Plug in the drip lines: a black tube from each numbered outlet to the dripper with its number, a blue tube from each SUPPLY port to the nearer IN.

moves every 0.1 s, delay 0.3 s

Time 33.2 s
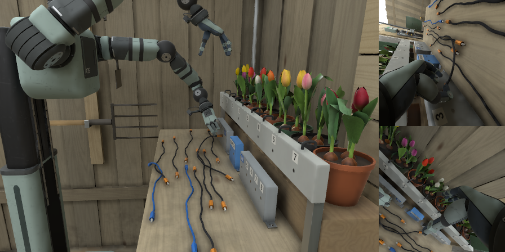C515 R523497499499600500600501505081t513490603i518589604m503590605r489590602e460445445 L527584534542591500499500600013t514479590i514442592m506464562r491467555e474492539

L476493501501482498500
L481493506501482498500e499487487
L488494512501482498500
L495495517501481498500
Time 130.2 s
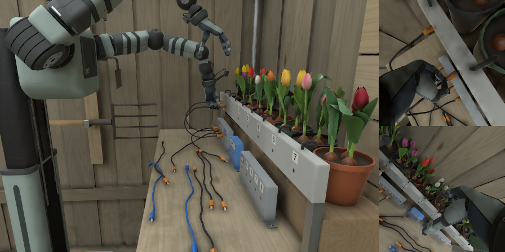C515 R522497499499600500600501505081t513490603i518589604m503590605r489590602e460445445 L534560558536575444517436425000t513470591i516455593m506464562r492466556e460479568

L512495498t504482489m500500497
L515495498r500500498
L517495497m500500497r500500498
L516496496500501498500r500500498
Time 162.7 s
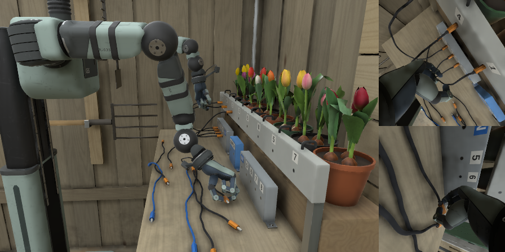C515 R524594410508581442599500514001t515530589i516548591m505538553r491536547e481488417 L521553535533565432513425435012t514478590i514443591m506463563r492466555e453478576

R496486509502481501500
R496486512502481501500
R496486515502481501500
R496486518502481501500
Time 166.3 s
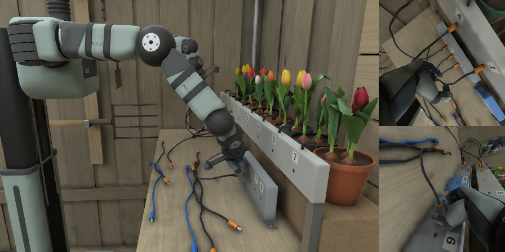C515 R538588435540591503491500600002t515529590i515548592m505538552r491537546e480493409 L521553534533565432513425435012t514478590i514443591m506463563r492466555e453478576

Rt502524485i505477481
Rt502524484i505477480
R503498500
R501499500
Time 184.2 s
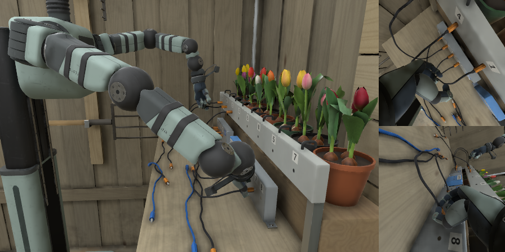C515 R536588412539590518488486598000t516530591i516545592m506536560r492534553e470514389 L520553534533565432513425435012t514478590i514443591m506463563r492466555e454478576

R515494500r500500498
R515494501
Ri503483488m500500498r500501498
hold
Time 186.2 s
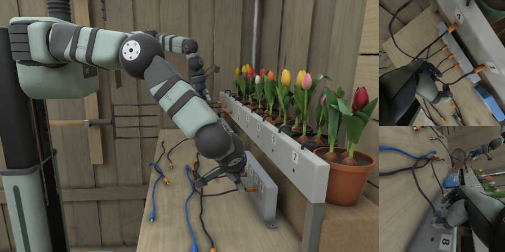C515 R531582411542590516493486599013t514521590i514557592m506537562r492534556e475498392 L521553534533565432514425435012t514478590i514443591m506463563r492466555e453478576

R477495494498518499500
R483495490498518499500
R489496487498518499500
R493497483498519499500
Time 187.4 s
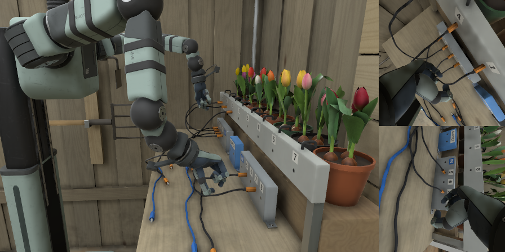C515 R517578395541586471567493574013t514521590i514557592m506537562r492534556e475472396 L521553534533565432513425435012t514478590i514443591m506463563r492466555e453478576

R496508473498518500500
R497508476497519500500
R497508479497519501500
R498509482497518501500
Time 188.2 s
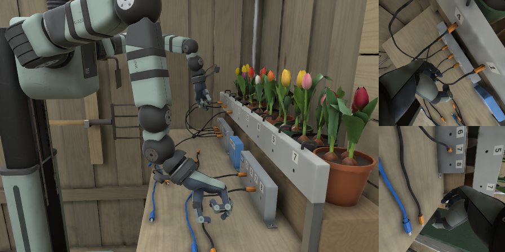C515 R514586374518583447596498529013t514521590i514557592m506537562r492534556e474473393 L521553534533565432513425435012t514478590i514443591m506463563r492466555e453478576

R498506491498509501500e500511495
R498503495
hold
hold
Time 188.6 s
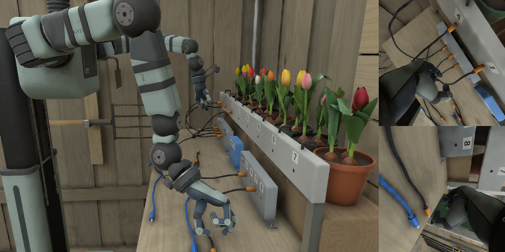C515 R513590368504581442600500507013t514521590i514557592m506537562r492534556e474478390 L521553534533565432513425435012t514478590i514443591m506463563r492466555e453478576

R500499500
R500499500500501500500
hold
hold
hold
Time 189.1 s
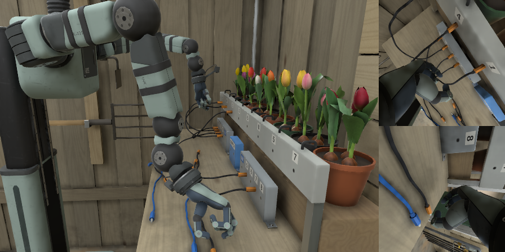C515 R513590367503581442600500505013t514521590i514557592m506537562r492534556e474480390 L521553534533565432513425435012t514478590i514443591m506463563r492466555e453478576

hold
R499500499
R500500499
R500500499
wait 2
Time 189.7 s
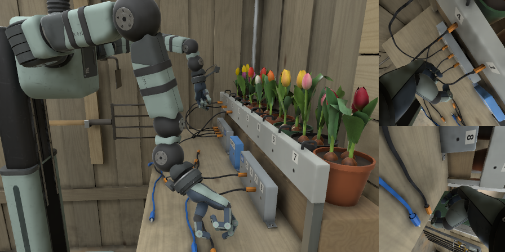C515 R513590367502581442600500504013t514521590i514557592m506537562r492534556e474480390 L521553534533565432513425435012t514478590i514443591m506463563r492466555e453478576

R498508497500498499500
R496516493
R496519494
R498516497500499500500i500498499
R499510500t501504500i501494499
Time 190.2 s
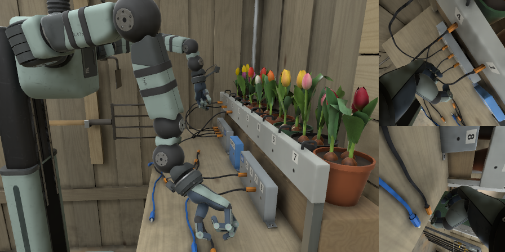C515 R513593366503581442600500505013t514521590i514557592m506537562r492534556e475483389 L521553534533565432513425435012t514478590i514443591m506463563r492466555e453478576

R498505500i501495500
Rt501504500i501495500
R499501500i500495500
Rt500502500i500495500
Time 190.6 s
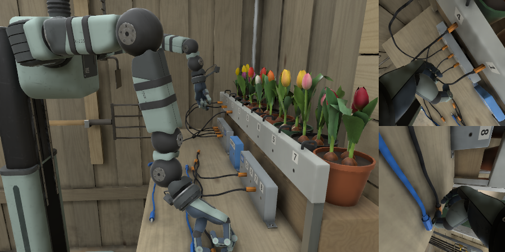C515 R512598365504581441600500506010t513523590i515555591m506537562r492534556e475488390 L521553534533565432513425435012t514478590i514443591m506463563r492466555e453478576

Rt500502500i500495500
Rt500500499i500499499
Rt501504498i501495497m500500498r500500498
Rt502509496i502492495m500500497
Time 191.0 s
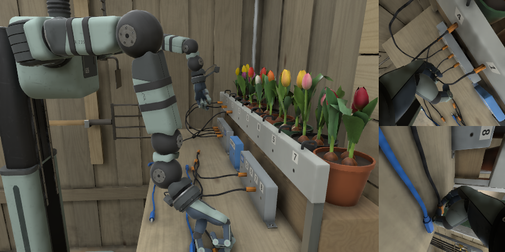C515 R513599365504581441600499506004t514526590i515550592m506537562r492534556e475488390 L521553534533565432513425435012t514478590i514443591m506463563r492466555e453478576

Rt502510496i502491496r500500497
Ri502490495m500500497
Rt501510496r500500498
Ri501489495m500500497r500500498
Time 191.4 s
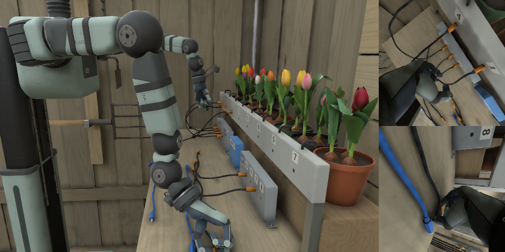C515 R513599365504581442600499506003t514527589i516549591m506537561r492534554e475488390 L521553534533565432513425435012t514478590i514443591m506463563r492466555e454478576

Rr500500498
hold
R497500501t503517491i499485491m500500498r500500498
R497495500500499500500t505524484i500480484m500500498r500501498
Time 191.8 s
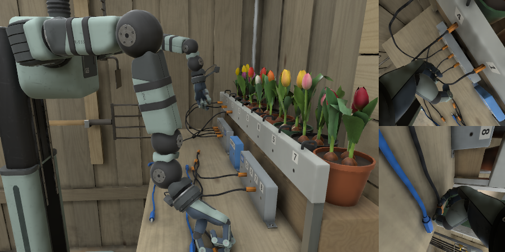C515 R513598365505581441600499506002t515528590i518548591m506537558r492534552e475488390 L521553534533565432513425435012t514478590i514443591m506463563r492466555e454478576

R498489499500496499500t505524483i501478481m500500498
R499484500501492499500t505522487i504479484m500500498r500501498
R498482500501487499500t505517491i504482488m500500498r500501498
R498481501501483499500t504513494i502486491m500500498r500501498
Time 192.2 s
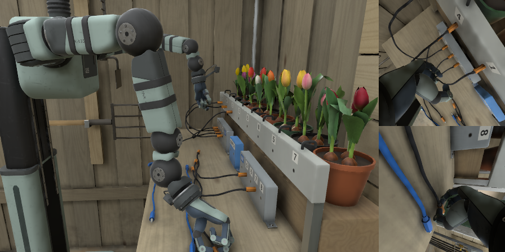C515 R513598365505581442600499507001t513529589i517548592m506537555r492534549e475487390 L521553534533565432514425435012t514478590i514443591m506463563r492466555e454478576

R499481504502482499500i503486491m500501499
R500482507503481499500t503512494i503487492r500501499e501493506
R502482512503481499500r500501500
R503482518502481499500t503515492i503485490
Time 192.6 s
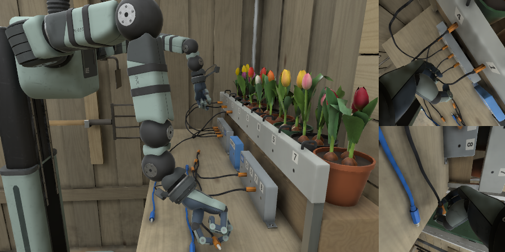C515 R513591365516582445597498525001t514529590i515548592m506537553r492535547e475480392 L521553534533565432513425435012t514478590i514443591m506463563r492466555e453478576

R504484521502481499500
R505486522503481499500t502513494i503487492
R505488521503481499500
R505489520503480499500
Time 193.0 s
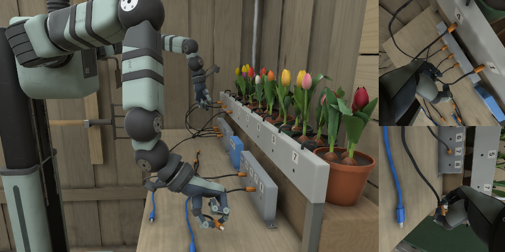C515 R514583370531583454586496550002t515528590i515548592m506538552r492536546e476477395 L521553534533566432514425435012t514478590i514443591m506463563r492466555e453478576

R505490520503480500500
R504491520503481500500
R505492521502481500500
R506493521502481501500e499502496
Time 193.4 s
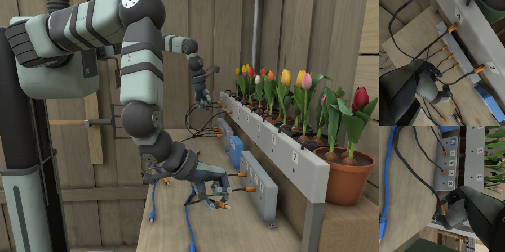C515 R517578380543584468568493573002t515528590i515548592m506538552r492537546e476477395 L521553534533565432513425435012t514478590i514443591m506463563r492466555e453478576

R507494521502481501500e497499493
R509495519503481501500e496502489
R512497515503481501500e497509489
R514499510502481501500e498517488
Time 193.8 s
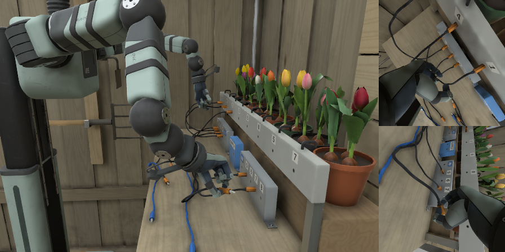C515 R520575389549586484545491589002t515528590i515548592m506538552r492537546e476478395 L521553534533565432513425435012t514478590i514443591m506463563r492466555e453478576

R516501507502481501500e496524483
R518502504502482501500e493531479
R517502501502485501500t502515492i504484489e492537481 Le502501498
R513501499501489500500t502518490i504482487e492535486
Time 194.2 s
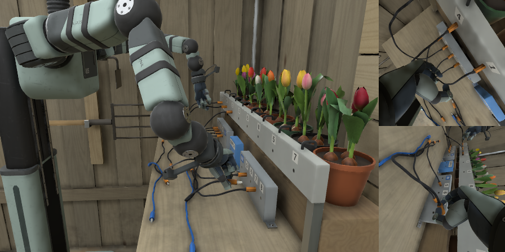C515 R525574397550587501519488598002t515528590i515547592m506538552r492537546e474481390 L521553534533565432513425435012t514478590i514443591m506463563r492466555e453478576

R507500499500494500500t503520488i505480485e495525491
R502499499500497500500t503523486i505479482e495514495
R500499501t503522486i505479483e497507497
Rt503518490i504482487m500501499r500500499
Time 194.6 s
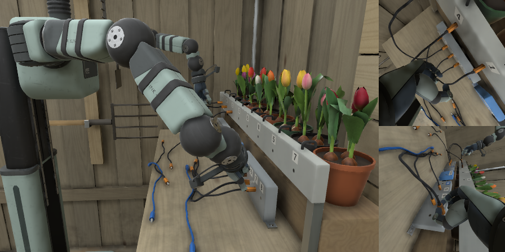C515 R533575398546587514496485599002t515528590i515547592m506538552r492537546e471494383 L521553534533565432513425435012t514478590i514443591m506463563r492466555e453478576

Rt502513494i503486491
Rt502512495i503487492
Ri503487491m500499501
hold
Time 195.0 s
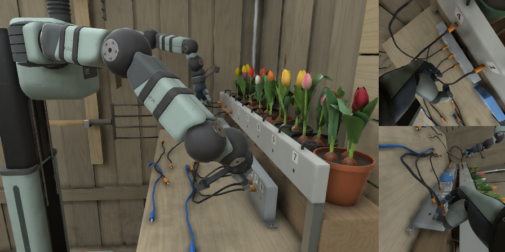C515 R534576397546588516494486599001t515529590i516547592m506538552r492537546e470497381 L521553534533566432514425435012t514478590i514443591m506463563r492466555e453479576

hold
R497498502
hold
hold
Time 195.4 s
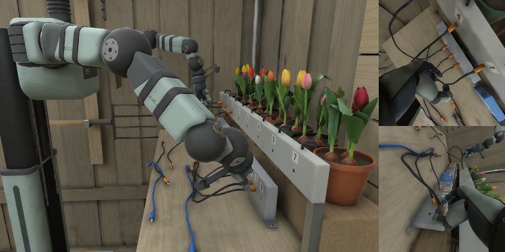C515 R534576397546588516494485599002t515528590i515547592m506538552r492537546e470497381 L521553534533565432513425435012t514478590i514443591m506463563r492466555e453478576

hold
R499509504500499502500
R500518507500498503500
R501524509499498504500
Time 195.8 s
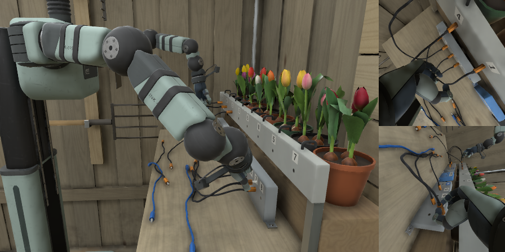C515 R534575398546587516494485599002t515528590i515547592m506538552r492536546e471496381 L521553534533565432513425435012t514478590i514443591m506463563r492466555e453478576

R502523508499498504500
R504518506499498503500
R504510502500499502500t502514493i503486490r500500501
R505503502
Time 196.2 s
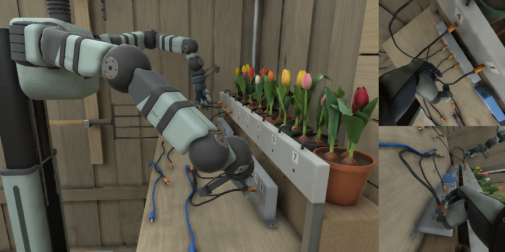C515 R534582400542589516492486599002t515528590i515547592m506538552r492536546e469506382 L521553534533566432514425435012t514478590i514443591m506463563r492466555e453478576

R506499503500500500500t502513494i503487491
R506498503
R506497502
R507497502t501513494
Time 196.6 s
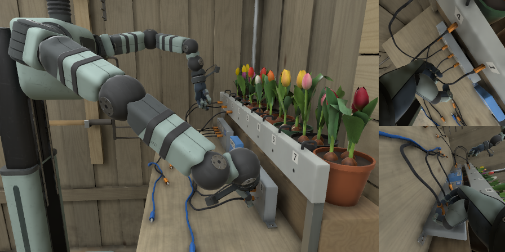C515 R536588401538591517491485599002t515528590i516547592m506538552r492537546e466518384 L521553534533566432513425435012t514478590i514443591m506463563r492466555e453478576

R507497502t501516492i504485489
Rt501518490i504483487
R504497501t501521488i505481485
Rt501523486i505479482
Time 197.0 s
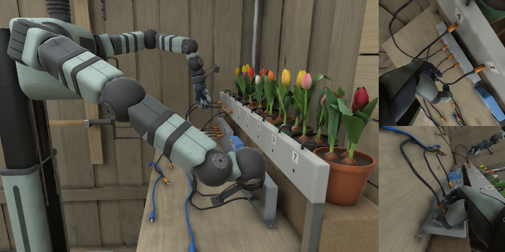C515 R539588402538591517491486599002t516528590i515547592m506538552r492537546e467520386 L521553534533565432513425435012t514478590i514443591m506463563r492466555e453478576

Rt502525484i506477480
R503497501t502525483i506477479
R501498500
R499499500t501520488i504481485
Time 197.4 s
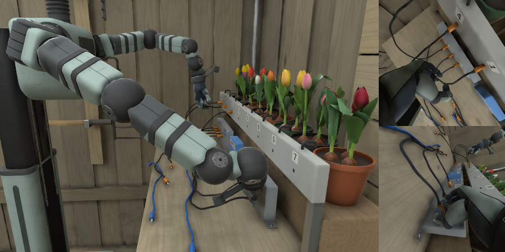C515 R540588402537591517491486599001t516529590i516547591m506538552r492537546e467520386 L521553534533565432513425435012t514478590i514443591m506463563r492466555e454478576

R498499500t500507497i501492496
Rt500499500i500499500
Ri501500500
R498498501t500499500i500501500
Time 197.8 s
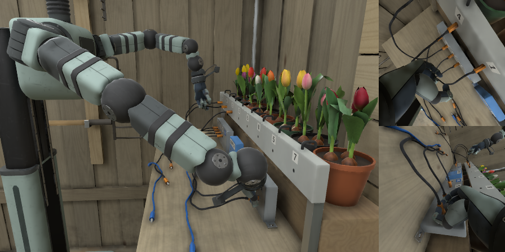C515 R540588402538591517491486599001t516529590i516547591m506538552r492537547e467520386 L521553534533565432514425435012t514478590i514443591m506463563r492466555e454479576

R495498500
R491498499t500498500i499502499
R488498499t499495500i499507499m500499503r500499502
R488497500t498495500i499507499m500499505r500498505e498499498
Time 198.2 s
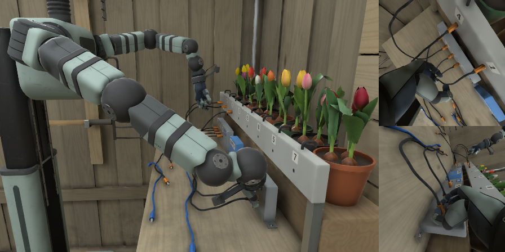C515 R539588402538591517491486599005t516526590i516549592m506538552r492537547e467520386 L521553534533565432514425435012t514478590i514443591m506463563r492466555e453478576

R492497501t498498500i499504500m500500506r500498506
Rt499501500m500500505r500498505
Rt500502500m500500505r500499504
Ri500499500
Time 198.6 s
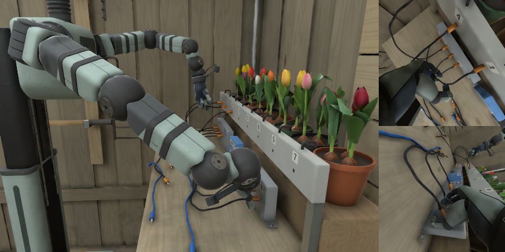C515 R536588401538591516491486599012t515521590i514556591m506537556r492535550e466518384 L521553534533565432513425435012t514478590i514443591m506463563r492466555e453478576

Rt500501500r500500502
R497499501t500504500i501495500
R497500501
Rt500504500i500495500
R497499501i500495500
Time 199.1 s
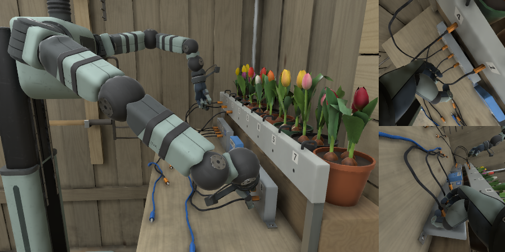C515 R536588401538591517491486599010t515523590i514555591m506537562r492533555e466519384 L521553534533565432514425435012t514478590i514443591m506463563r492466555e453478576

Rt500502500i500495500
R499498501t500502500i501495500
Rt500503500i501495500
R499498501t500504500i500497500
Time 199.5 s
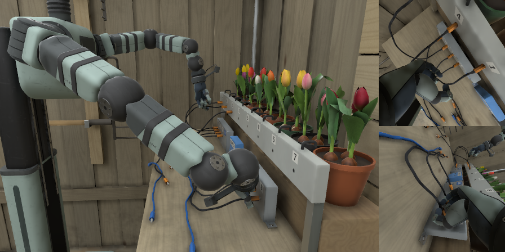C515 R535588401538591517491486599003t515527590i515549592m506537562r492533556e466519384 L521553534533565432513425435012t514478590i514443591m506463563r492466555e453478576

R501498501t500506497i501494496m500500499r500500499
R503497501t502514492i503487491m500500497r500500497
R504496501t502519488i504482487
R506495502m500500497r500500497
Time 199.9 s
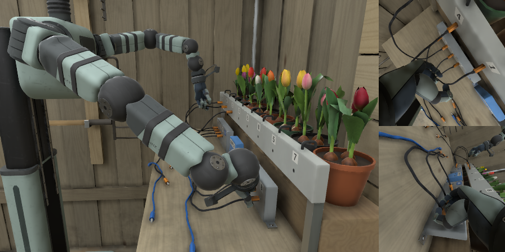C515 R536588401538591517491486599000t515529591i516545592m506537562r492533556e466519384 L521553534533565432513425435012t514478590i514443591m506463563r492466555e453478576

R509495502i504483488m500500497
R511495502r500500498
R512495503m500500497r500500498
R514494503r500500498
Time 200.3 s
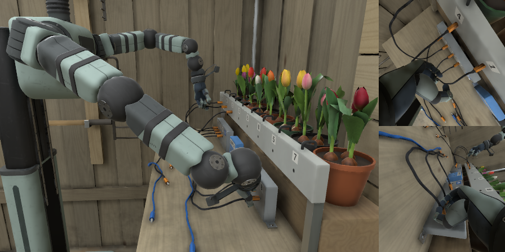C515 R536588401537591517491486599000t515531590i516544591m506537559r492534553e466519384 L520553534533565432513425435012t514478590i514443591m506463563r492466555e454478576

R514494502
R515492501m500500498r500501498
R516492501
hold
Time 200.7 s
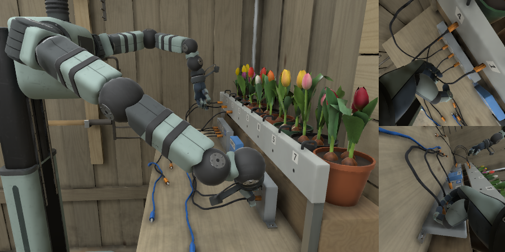C515 R538588401536592517491486598000t516531589i516544591m506537555r492534550e466520386 L520553534533565432513425435012t514478590i514443591m506463563r492466555e454478576

R503502500500500500500m500501499r500501499
hold
hold
hold
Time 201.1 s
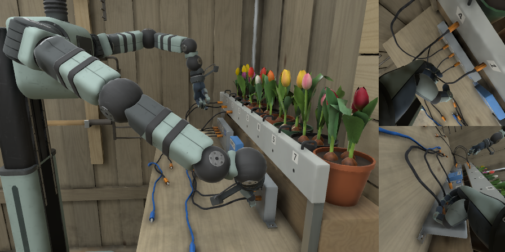C515 R538588401536592517490485598000t516531589i516544590m506537554r492534548e467521387 L520552534533565432513425435012t514478590i514443591m506463563r492466555e454478576

hold
R503498501
R502498501
hold
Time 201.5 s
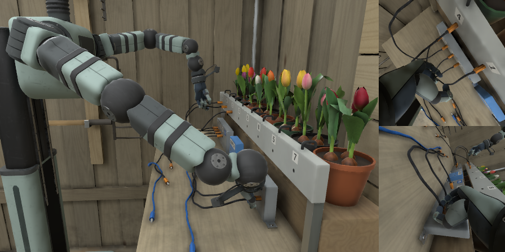C515 R538589401535592517490485598000t516531588i516544590m506538553r492535547e467520387 L521553534533565432513425435012t514478590i514443591m506463563r492466555e454478576

R500498501
hold
R499498501
R498498501500500500500
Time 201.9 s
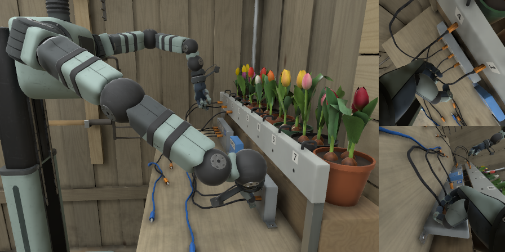C515 R538589401535592517490485598000t516531588i516544590m506538553r492535547e466520386 L521553534533565432513425435012t514478590i514443591m506463563r492466555e454478576

R498498501
R497497501t502517490i504484489r500501499
R494492500t501510495i502491494m500499502r500500502 L498498500501503500500
R489487498t500499500i500503499m500498506r500499504e501491494 L497497501503506501500
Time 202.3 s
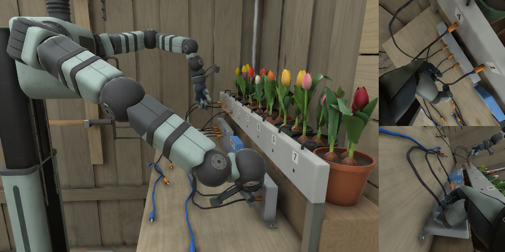C515 R537589401535592517490485598000t516531589i516544591m506538553r492535547e466519385 L521553534533565432514425435012t514478590i514443591m506463563r492466555e454478576

R484486496499502501500t499492501i499512500m499499506r500500506e500492494 L496496501504510502500
R481485498500503501500t499491501i499512500r500498506e500496498 L494495501505512502500
R481491507501502502500t499492501m500501505r500499504e505493504 L495496501505509501500
R484498508501502503500t499497500i499503500e512482507 L497498500503506501500
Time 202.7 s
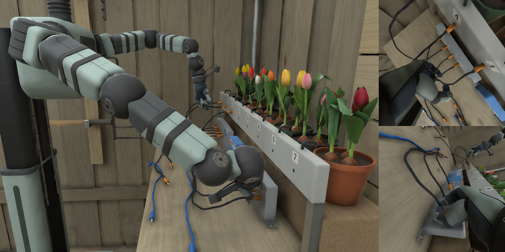C515 R536587401535592517491486599000t515530590i516546592m506536555r492535549e466517384 L521553535530567432511427433012t514478590i514443591m506463563r492466555e454477576

R490495498500504502500r500500501e514474509 L499500501502504501500
R491494495500505502500e512476510 L499499501502504500500
R490495497500504502500e510480511 L498498500502504500500
R490496498499504501500e509483512 L497498500502504500500
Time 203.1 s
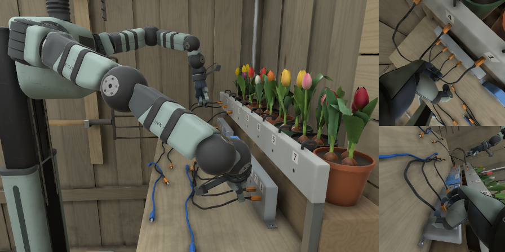C515 R530584402534593516494485599012t514522591i514557592m505537562r492534555e469512384 L519552534519572433503431427012t514478590i514443591m506463563r492466555e455475573

R490496499499503501500 L497498500501504500500
R490497500499503502500 L498498501501504500500
R489497501499505503500 L498499501502505501500
R485493505499510504500 L496496500505510501500
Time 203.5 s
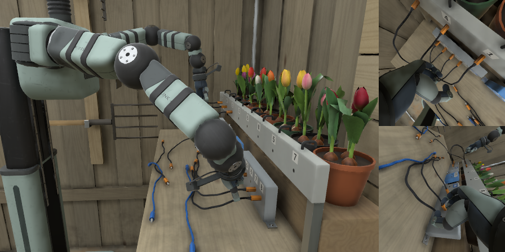C515 R527582400533594513501485599012t514522591i514557591m506537563r492534555e474502389 L519551535514574434499433425012t514478590i514443591m506463563r492466555e456474572

R480491510500515506500e508465521 L494495500507514500500e504496493
R483491516500517508500e504463517 L493494501508517500500e505492490
R489493523501517509500e501466513 L493494501509517500500
R494495533502517509500e501471520 L494494500509517499500e503485489
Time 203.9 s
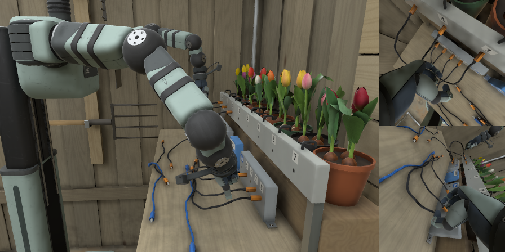C515 R523580400530595509511487599012t514522591i514557591m506537563r492534555e477494396 L518551535507576436493436423012t514478590i514443591m506463563r492466555e457472571

R494497539502517509500 L494496500508517499500e502486490
R493498541502517508500 L494495501508518498500
R493499540502517508500 L493495501508517498500
R493499538503517508500 L493495500508517497500
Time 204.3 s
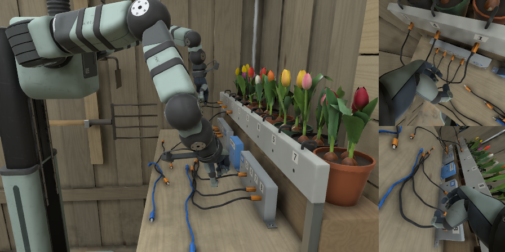C515 R518577409520598504537488592012t514522591i514557591m506537563r492534555e478479403 L515549535493584446473446420012t514478590i514443591m506463563r492466555e458468567

R493499535504517507500 L493495500508517497500
R493499534505517507500 L493495499508517496500
R494500534505517506500 L493494499507517496500
R494501534505517506500 L492495499507517496500
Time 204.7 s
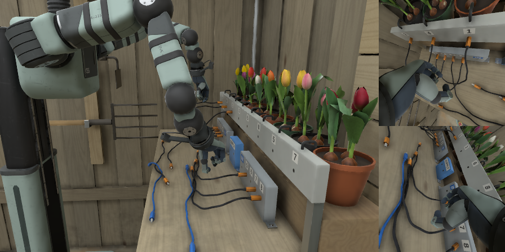C515 R515577426509600504561492579012t514522591i514557591m506537563r492534555e478471417 L512547536483590459451457425012t514478590i514443591m506463563r492466555e457463566

R494502534505517506500 L492495500506517495500
R494503534506517506500 L492495500506517494500
R494504534506518505500 L492495500506517494500
R493506533507518505500e498501511 L492495500506518494500
